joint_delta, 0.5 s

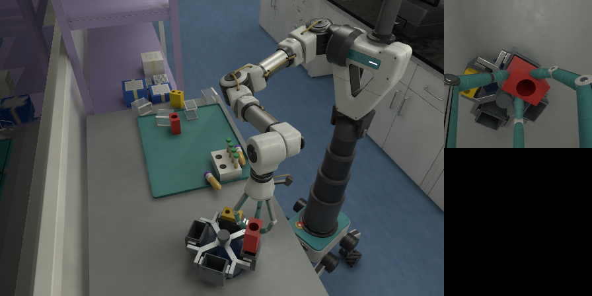R joints 76 10 -77 86 73 -98 43, 607 71 206, 3 2 -100, 87 50 3, 39, tips 0 -22 198, 23 15 199, -24 16 199. Torso joints 446. Base. Camera 1092 459 1054, -50 -56 -66, -75 66 1

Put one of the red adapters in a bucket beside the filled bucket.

R445489465460450555479485t500509498i472491491m528492491 B500500500
